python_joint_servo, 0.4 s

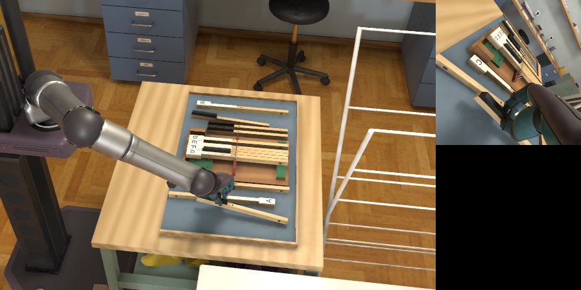R joints 51 70 45 79 -3 43 -117, 595 -109 67, 24 -2 -97, 11 99 0, 6, tips 15 36 124, 23 57 125, 5 57 125, -10 40 60, -21 40 54. Torso joints 723. Base. Camera 685 -1218 1456, -6 69 -72, 99 11 2
arm.servo_j([0.895, 1.219, 0.783, 1.383, -0.059, 0.758, -2.034])
arm.gripper.move(0.006)
arm.move_thumb(0.015, 0.036, 0.124)
arm.move_index(0.023, 0.057, 0.125)
arm.move_middle(0.005, 0.057, 0.125)
arm.move_ring(-0.010, 0.040, 0.060)
arm.move_little(-0.021, 0.040, 0.054)
torso.move(0.723)
base.move(0.000, 0.000, 0.000)

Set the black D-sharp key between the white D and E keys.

arm.servo_j([0.935, 1.114, 0.831, 1.436, -0.036, 0.782, -2.012])
arm.gripper.move(0.000)
arm.move_thumb(0.018, 0.060, 0.114)
arm.move_index(0.021, 0.046, 0.120)
arm.move_middle(0.005, 0.045, 0.119)
arm.move_ring(-0.010, 0.041, 0.057)
arm.move_little(-0.021, 0.040, 0.052)
